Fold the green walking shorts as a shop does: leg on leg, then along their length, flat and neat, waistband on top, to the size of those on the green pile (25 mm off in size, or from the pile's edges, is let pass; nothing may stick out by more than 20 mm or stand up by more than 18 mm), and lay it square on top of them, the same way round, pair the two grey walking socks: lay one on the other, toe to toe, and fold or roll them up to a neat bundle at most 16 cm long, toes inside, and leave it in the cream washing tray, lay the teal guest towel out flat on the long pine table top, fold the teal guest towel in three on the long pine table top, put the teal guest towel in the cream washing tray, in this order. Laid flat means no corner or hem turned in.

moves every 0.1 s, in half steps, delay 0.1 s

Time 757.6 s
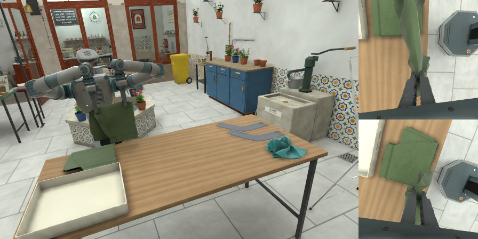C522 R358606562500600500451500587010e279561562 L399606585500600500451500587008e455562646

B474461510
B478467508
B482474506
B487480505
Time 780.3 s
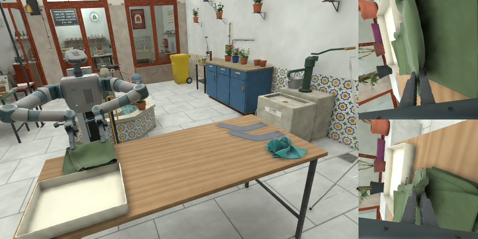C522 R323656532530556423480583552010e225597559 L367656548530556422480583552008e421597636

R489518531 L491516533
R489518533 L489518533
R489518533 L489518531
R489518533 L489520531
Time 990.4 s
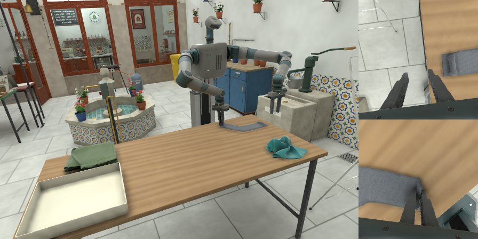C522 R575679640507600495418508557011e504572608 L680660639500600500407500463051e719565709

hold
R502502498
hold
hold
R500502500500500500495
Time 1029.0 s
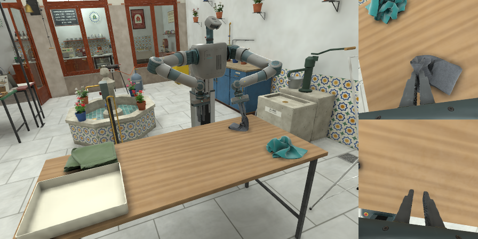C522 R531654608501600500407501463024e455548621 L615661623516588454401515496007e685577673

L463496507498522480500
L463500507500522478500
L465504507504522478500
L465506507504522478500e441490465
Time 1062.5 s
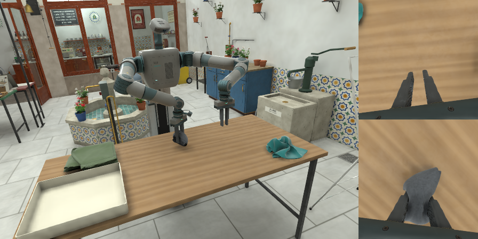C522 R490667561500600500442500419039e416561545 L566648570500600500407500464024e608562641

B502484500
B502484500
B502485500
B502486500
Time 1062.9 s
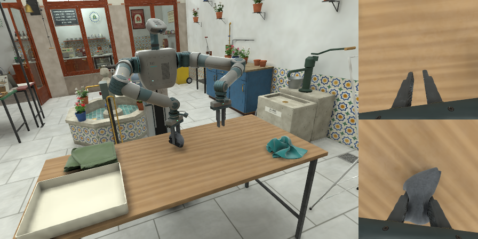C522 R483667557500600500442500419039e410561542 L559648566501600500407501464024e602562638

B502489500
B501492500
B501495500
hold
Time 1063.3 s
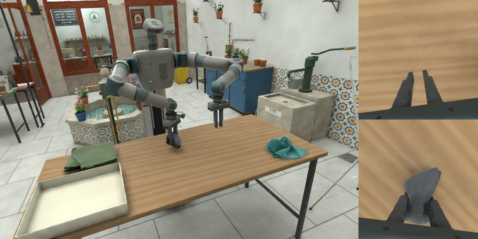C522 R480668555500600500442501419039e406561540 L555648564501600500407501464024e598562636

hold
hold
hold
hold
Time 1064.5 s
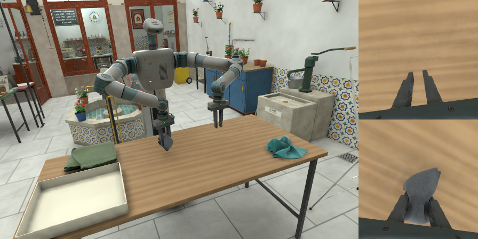C522 R467661541500600500417501445039e391557539 L555648564501600500407501464024e598562636

R437466436500550500500
R437466436500550500500e443480505
R436468434498550502500e449476506
R435468436500550502500
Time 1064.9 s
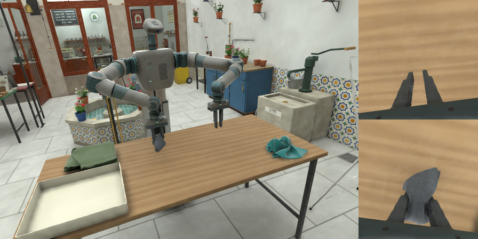C522 R457656531501600500405501470039e380554539 L555648564501600500407501464024e598562636

R435476438500548502500
R435482438500548500500
R435490440500548500500
R435494442500548500500
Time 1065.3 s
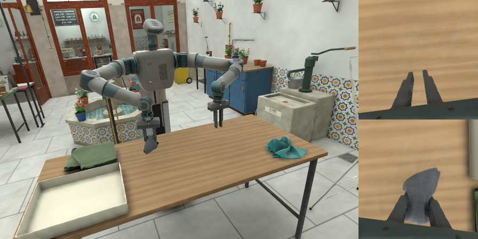C522 R447652521500600500400500496039e372551541 L555648564501600500407501464024e598562636

R435496442500548500500
R433494442498546500500
R433494442498546500500
R433494442498546500500e473496508
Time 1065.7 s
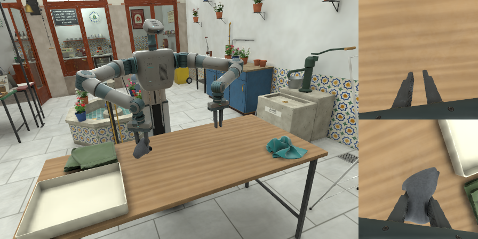C522 R438652512500600500402500519039e365552542 L555648564501600500407501464024e598562636

R435494442500548500500e479498506
R435494442500548500500
R435494442500548500500
R435494442500548500500
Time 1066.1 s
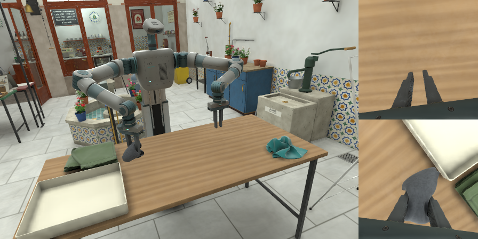C522 R426651502501600500412500547039e360551544 L555648564501600500407501464024e598562636

R435494440498548502500
R435494442498548502500
R435492442498546500500
R435494444500546500500
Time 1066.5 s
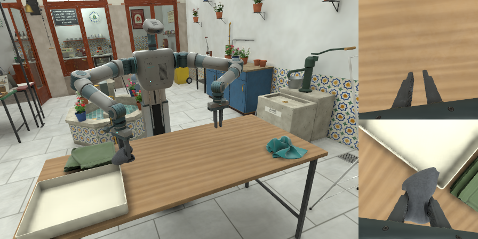C522 R416651492500600500427500568039e356552545 L555648564501600500407501464024e598562636

R438498450500540500500
R443504459500532500500
R447508465498526502500
R449508467498524500500
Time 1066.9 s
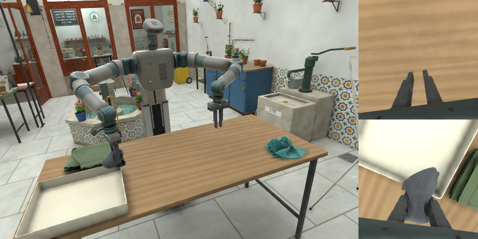C522 R406651484501600501443500582039e355553546 L555648564501600500407501464024e598562636

R450508470498524500500
R450508470500524500500
R450510470500524500500
R452510470500522502500
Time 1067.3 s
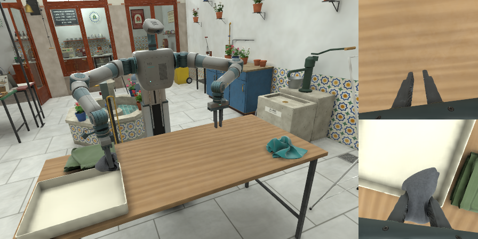C522 R398653479501600500454500589039e354555546 L555648564501600500407501464024e598562636

R466506479498516502500
hold
R492498497498504500500
hold
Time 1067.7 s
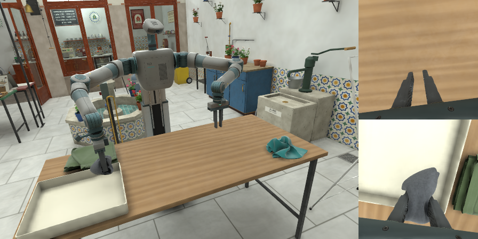C522 R393654475500600500462500593039e354557546 L555648564501600500407501464024e598562636

hold
hold
hold
R491508507e508504495
R485520513
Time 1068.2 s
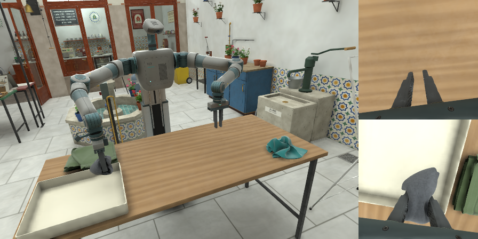C522 R393654475500600500463500593039e354557546 L555648564501600500407501464024e598562636

R476530516
R476534518
R474534518
R475534516
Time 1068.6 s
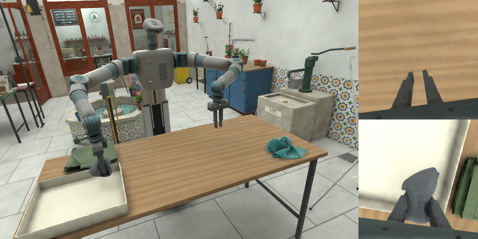C522 R390659477500600500462500593039e352558547 L555648564501600500407501464024e598562636

R481538512
R491542509
R497546506
R502546502
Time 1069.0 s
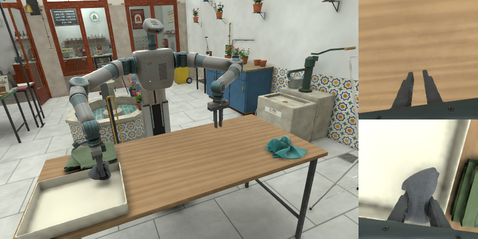C522 R387666478500600500463500593039e351561548 L555648564501600500407501464024e598562636

R500548502
R500546502
R500538504
R502530502
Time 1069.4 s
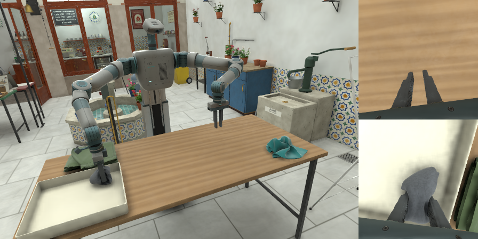C522 R387674478500600500463500593039e353566548 L555648564501600500407501464024e598562635

R500522502
R500520504
R500512502
hold
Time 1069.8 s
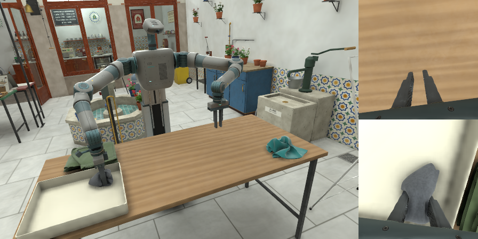C522 R387677478500600500463500593039e355569547 L555648564501600500407501464024e598562635

hold
hold
R500506504500500500509
hold
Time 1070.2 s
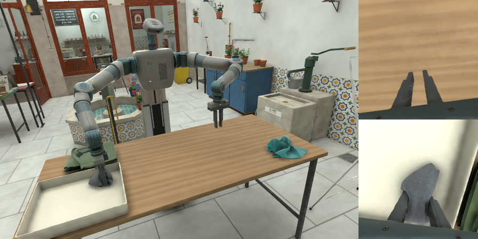C522 R387677478501600499463501593039e355570547 L555648564501600500407501464024e598562635

hold
hold
R500504504500500500510
hold
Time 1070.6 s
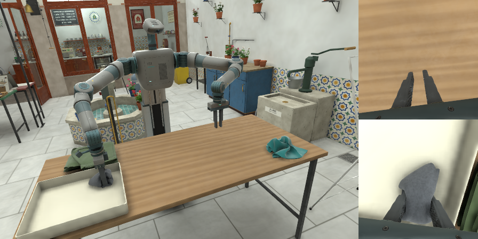C522 R387678478501600500463501593058e355570547 L555648564501600500407501464024e598562635

R500504504500500500510
hold
R499504506500500500510
hold
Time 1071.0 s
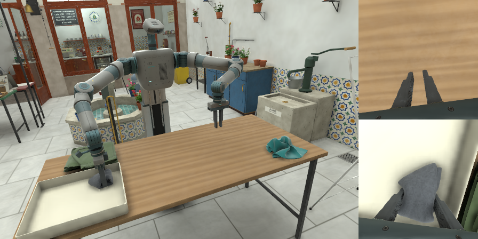C522 R387678478500600500463500593078e356570547 L555648564501600500407501464024e598562635

R500504504500500500511
R500504504
R500504504500500500504
hold
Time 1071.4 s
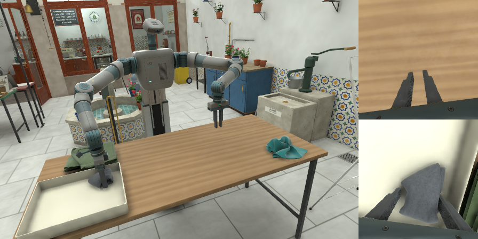C522 R387678478500600500463500593092e356570547 L555648564501600500407501464024e598562635

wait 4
R500492504
R500482504
R498472504
R500466504
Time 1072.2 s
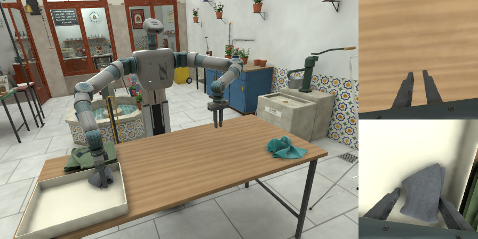C522 R387677478500600501463499593092e356569547 L555648564501600500407501464024e598562635

R500462502
R500460502
R500452502
R500442502
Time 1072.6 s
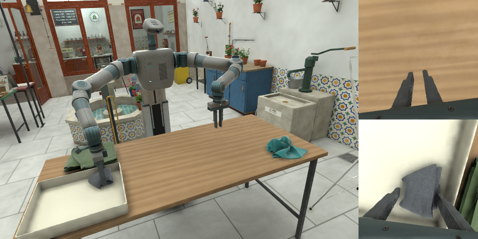C522 R387672479500600500463500593093e353566548 L555647564501600500407501464024e598562636

R502434502e490464501
R500430504e490458501
R500428504
R500432504
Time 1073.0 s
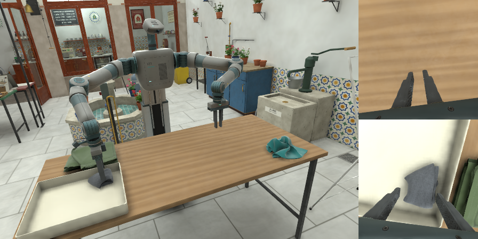C522 R387664478500600500463500593092e350560548 L555648564501600500407501464024e598562636

R500452504
R500472502
hold
hold
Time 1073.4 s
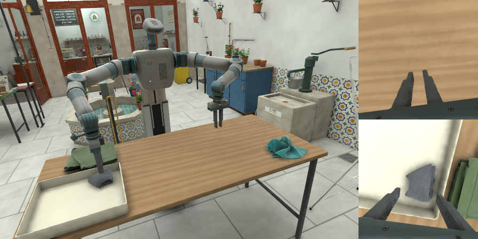C522 R387654479500600500463500593092e348555549 L555648564501600500407501464024e598562635

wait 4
R500496504
hold
hold
hold
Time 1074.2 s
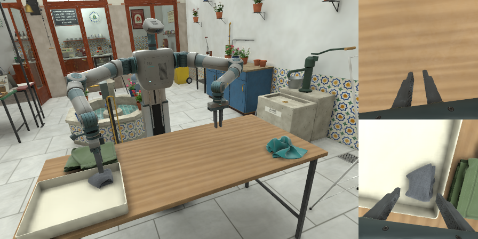C522 R387654478500600500463500593092e348555549 L555648564501600500407501464024e598562635

R499502506500500500460
R499508508500500500460
R499514510500500500460
R497516510498500500472
R497516510
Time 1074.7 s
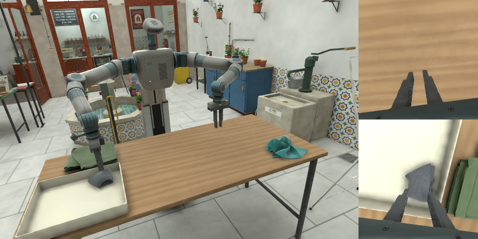C522 R387655479500600500463500593044e348556549 L555648564501600500407501464024e598562635

R497516510
R499518510500500500500
R499522506
R500524504
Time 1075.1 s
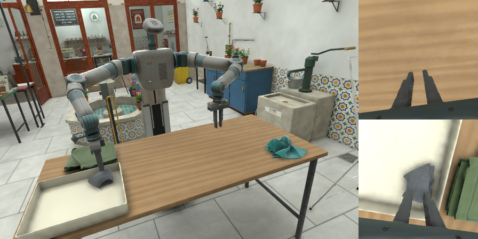C522 R386658480500600500463501593026e347557549 L555648564501600500407501464024e598562635

R500524502
R500524502
R500524502
R500524504
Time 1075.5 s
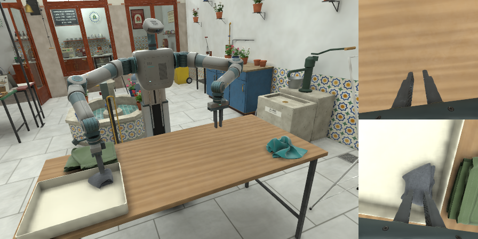C522 R386662480500600500463500593026e348559549 L555648564501600500407501464024e598562635

R502522504
R500522502
R500522502
R500522502
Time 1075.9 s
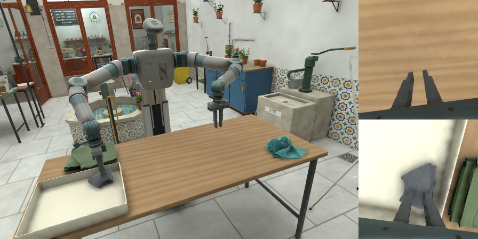C522 R386667480500600500463500593026e349562549 L555648564501600500407501464024e598562635

R502522504
R502522502
R500522502
R500516502
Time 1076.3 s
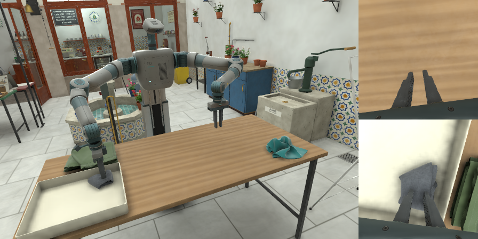C522 R386670480500600500463500593026e350564548 L555648564501600500407501464024e598562635

hold
hold
hold
hold
hold
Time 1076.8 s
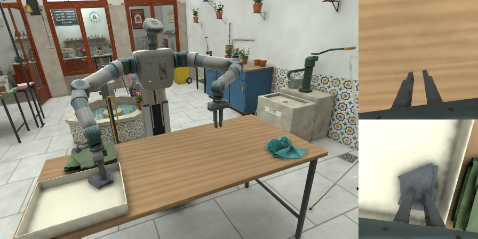C522 R386673480500600500463500593026e351565548 L555648564501600500407501464024e598562635

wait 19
R500488502
R500480502
R500470502
R500466504
R500456504
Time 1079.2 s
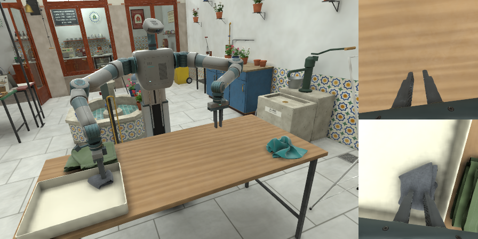C522 R386671480500600500463500593026e350564549 L555648564501600500407501464024e598562635

R502446502
R502438502
R500436502
R500434504
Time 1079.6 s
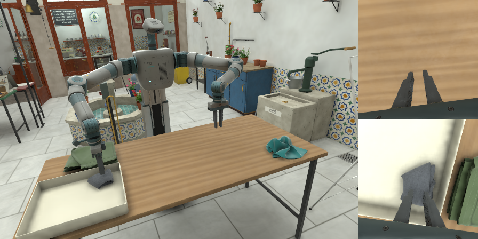C522 R386662480500600500463500593026e348560549 L555648564501600500407501464024e598562635

R500438502e496468500
R502452502
hold
hold
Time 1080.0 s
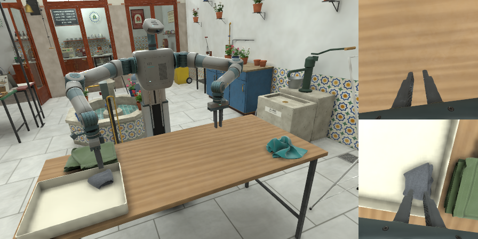C522 R386654480500600500463501593026e346555550 L555648564501600500407501464024e598562635

hold
hold
R539482513500486500500
R576468525500470500500
R612454532500458500500
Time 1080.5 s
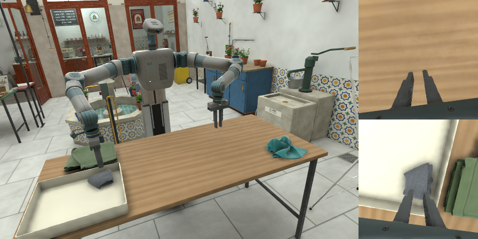C522 R387653481500600500462500592026e346554550 L555648564501600500407501464024e598562636

R623454537500454502524 L502498500500500500526
R627464537498454502500e556480475 L509496489496500500500
R627476539494454501500e560484475 L514494475494500497500
R627486539492452501500e564488476 L519492466492500497500
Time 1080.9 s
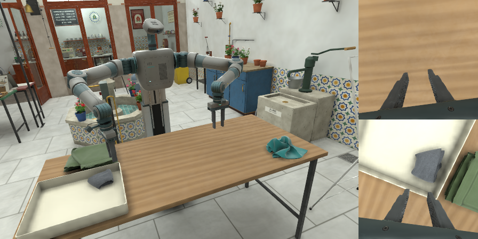C522 R405646486500600500441500581050e352550547 L555647564501600500407501464050e598562635

R629492540490452503500e570490476 L521490462492500497500
R631492538490452503500e579496475 L522490460490500497500
R631492540490454503500e580496477 L524490458490498497500
R631492540492454501500e586498478 L522490458490500495500
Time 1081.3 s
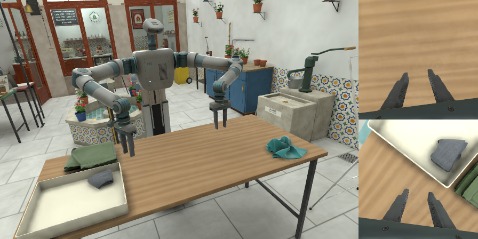C522 R425645491499600494422503563050e361548543 L558646558502600496407500464050e597561634

R631494540490452501500e590496480 L524490458490500495500
R631494540490452501500 L522490458490500495500
R631494540490452503500 L522490458490498497500
R631492540490454503500 L522490458490500497500
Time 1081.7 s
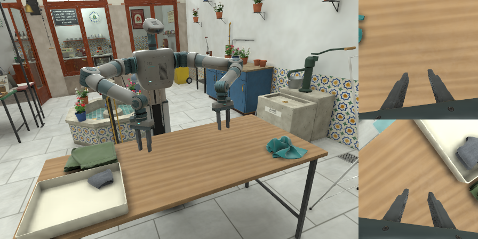C522 R446644497500599489409504540050e374547540 L562645551504599491407501463050e596561632

R631492540490454503500 L522490458490500497500
R631492540490454501500 L522490460490500495500
R631492540490452501500 L522490460490500495500
R629492540490452501500 L522490460490500495500
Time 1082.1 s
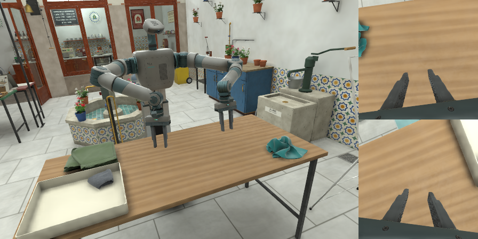C522 R467643503501599484401504516050e390547539 L566644544506599486407500463050e595561630

R629494540490452501500e608500508 L522490458490500497500
R629494540490454501500e611504512 L520490458490498497500e487496483
R631494540490454503500 L522488458490498497500
R631492540490454503500 L522486458490498495500
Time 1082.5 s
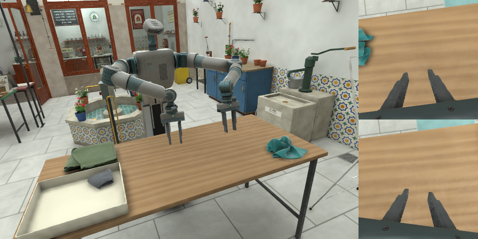C522 R488642509505598479401503489050e406547539 L569643537507598481407500463050e594561628

R623494539490454501500 L520488460490500495500
R590494530494466501500 L513492471
hold
hold
